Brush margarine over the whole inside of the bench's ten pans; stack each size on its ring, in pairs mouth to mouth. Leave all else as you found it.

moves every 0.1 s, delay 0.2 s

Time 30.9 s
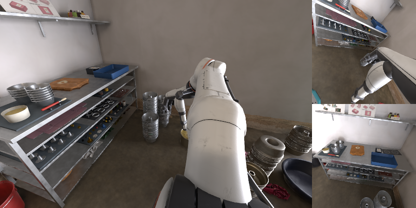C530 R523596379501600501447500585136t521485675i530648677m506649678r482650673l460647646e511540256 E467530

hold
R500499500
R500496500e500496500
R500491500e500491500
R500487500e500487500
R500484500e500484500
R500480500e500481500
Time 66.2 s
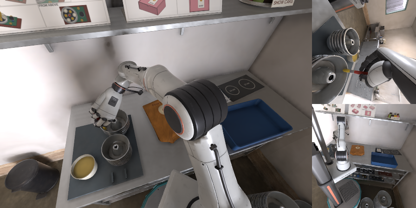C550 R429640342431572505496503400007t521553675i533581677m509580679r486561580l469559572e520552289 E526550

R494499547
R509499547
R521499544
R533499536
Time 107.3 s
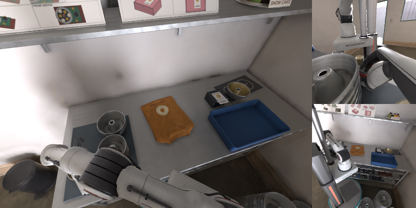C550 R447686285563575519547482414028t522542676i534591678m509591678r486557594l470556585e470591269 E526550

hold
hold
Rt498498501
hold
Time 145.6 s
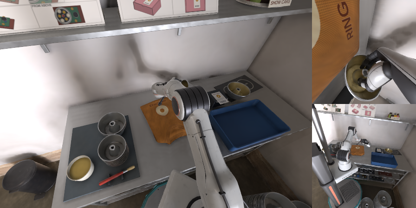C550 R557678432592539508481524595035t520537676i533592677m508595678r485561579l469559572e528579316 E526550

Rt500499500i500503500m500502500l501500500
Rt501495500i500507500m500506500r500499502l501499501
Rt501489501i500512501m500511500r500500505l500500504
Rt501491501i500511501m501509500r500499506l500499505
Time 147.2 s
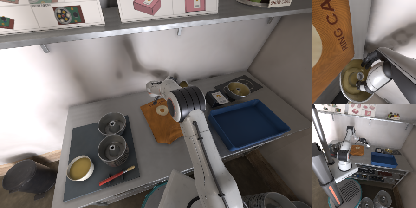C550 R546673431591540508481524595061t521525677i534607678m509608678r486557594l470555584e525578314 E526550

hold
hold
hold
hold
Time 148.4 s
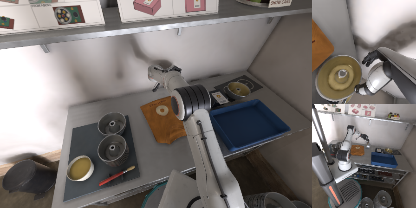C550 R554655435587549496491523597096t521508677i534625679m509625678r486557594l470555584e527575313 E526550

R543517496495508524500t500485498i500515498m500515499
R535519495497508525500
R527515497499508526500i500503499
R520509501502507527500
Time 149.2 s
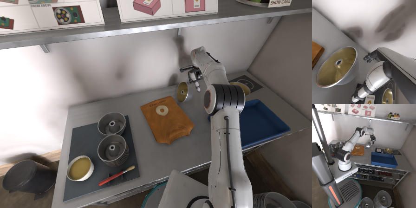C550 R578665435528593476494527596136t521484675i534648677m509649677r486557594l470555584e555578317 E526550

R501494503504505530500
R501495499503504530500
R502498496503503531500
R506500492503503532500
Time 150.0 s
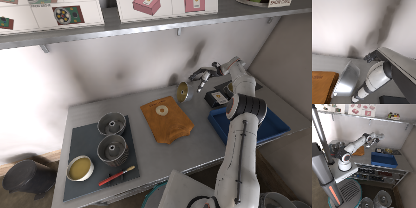C550 R577663435445583486488509599136t521484675i534649677m509649677r486557594l470555584e580591317 E526550

R508500492502502514500
R504500495500501507500
hold
hold
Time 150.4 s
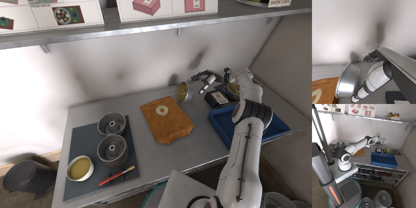C550 R580662433427568492490501600136t521484675i534649677m509649677r486557594l470555584e588597316 E526550

hold
hold
R499500498
R498500497
hold
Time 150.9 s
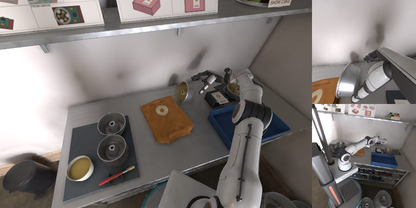C550 R580662432426567492490502600136t521484675i534649677m509649677r486557594l470555584e588598316 E526550

hold
R500498499
Rt501493498i497508497m497506500
Rt501491497
Ri498507497
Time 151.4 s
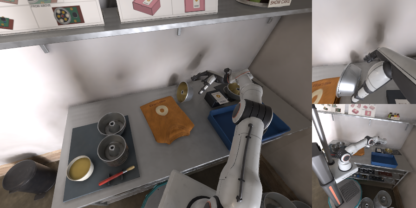C550 R580662432426567491490502600136t521484675i534649677m509649677r486557594l470555584e588597315 E526550

Ri500505498
hold
Ri500504498
hold
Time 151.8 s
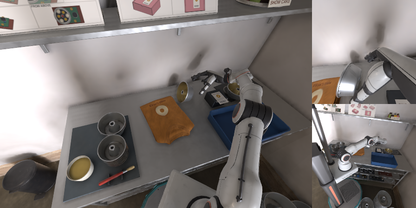C550 R580662432426567491490502600136t522475672i531657674m506654678r486557594l470555584e588597315 E526550

hold
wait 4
R501498499
hold
hold
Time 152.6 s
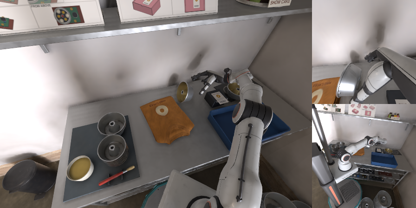C550 R580662432426567491490502600136t522475672i531655674m506654678r486557594l470555584e588597315 E526550

hold
R493507497
R486516496
R481522496
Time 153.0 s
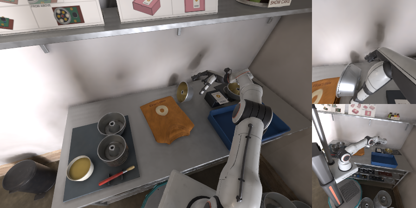C550 R580662432426567492490502600136t522475672i531655674m506654677r486557594l470555584e588597315 E526550

R480523495501501499500
R481519495
R483512495
R483508497
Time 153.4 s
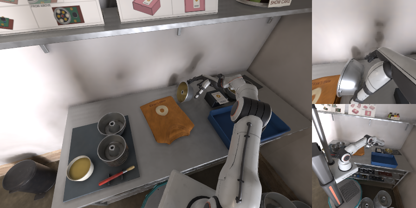C550 R573671431427567492491502600136t522475672i531655674m506654677r486557594l470555584e585594316 E526550

R483507497
R484506496
R486505496
R491502498
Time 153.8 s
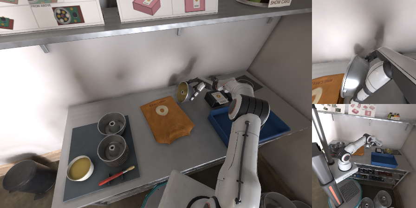C550 R565676430427568493491501600136t522475672i531655674m506654677r486557594l470555584e582591316 E526550

hold
hold
R501499498
Rt500512504i503491503m503492500
Rt500514505i503489504m503490501
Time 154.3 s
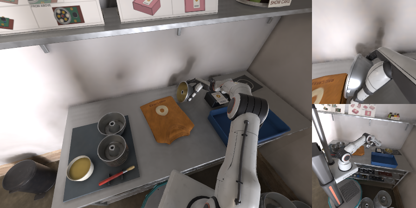C550 R561678430427568493491501600136t522475672i531655674m506654677r486557594l470555584e580590317 E526550

Rt500507503i502496502
Ri500501500m500495500
Rm500496500
Rm500496500
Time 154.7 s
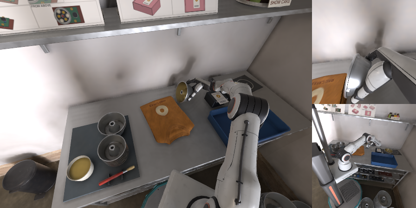C550 R561678430427568493491501600136t522481674i534647678m509646678r486557594l470555584e580590317 E526550

Rm500495500
hold
Rt499511503i500497501m500498500r500500499
Rt499524506i500491503m500493501r500500496l500501497
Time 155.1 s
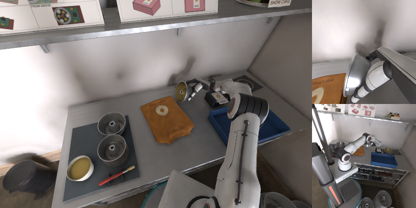C550 R561678429427568493491501600136t522482674i534648677m509641678r486557594l470555584e580590317 E526550

Rt500535507i499485504m500487501l501500496
Rt500536506i499483504m500483500r500500496l501501496
Rt500533506i499482505m500482500r500500496l501501496
Rt500531505r500500496
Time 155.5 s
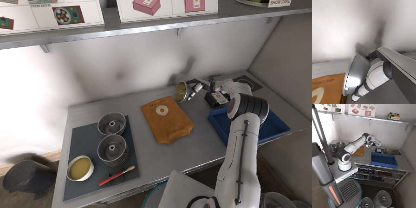C550 R561678429427568492491502600136t522487676i534648677m509641678r486557591l470556582e580590317 E526550

Rr500501496l500501497
Rr500501496l500501497
hold
Rr500501496l500501497
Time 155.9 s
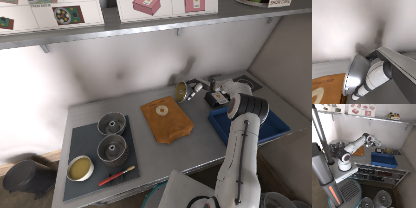C550 R561678429427568493491501600134t522489677i534647677m509641678r486557586l470557577e580590317 E526550

hold
hold
Rt500531505r499502498l500501498
hold
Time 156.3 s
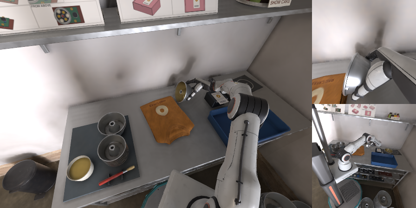C550 R561678429427568493491501600134t522489677i534647677m509641678r486558582l469559574e580590317 E526550

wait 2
R500497499
R500493499
R500488499
R500486499
R500490499t501530505i499482505r500501499
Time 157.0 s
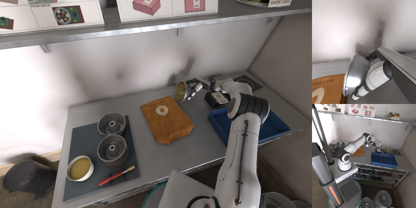C550 R561676429427568493491502600134t522489677i534647678m509641678r485560580l469560572e580589316 E526550

R500495499
hold
hold
R500488499500499498500
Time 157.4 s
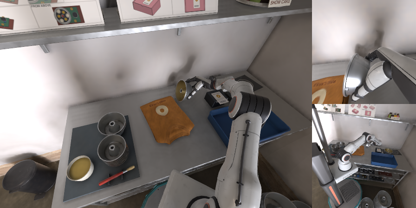C550 R561674429427568493491502600134t521488676i534646678m509640679r486561579l469560572e580587316 E526550

R499478500501498496500
R495477504503496489500
R493486506504494483500
R492487510506492478500
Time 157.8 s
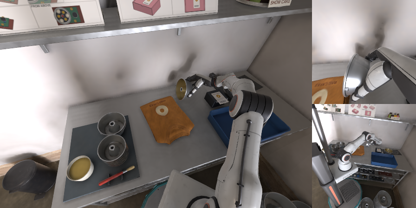C550 R561668430430571492489501599134t521488676i534646678m509640679r486561579l469560572e579584315 E526550

R497487511507491476500
R501484513509490475500
R506486513510490475500
R511487512510490476500t502531505i498484504m500484500
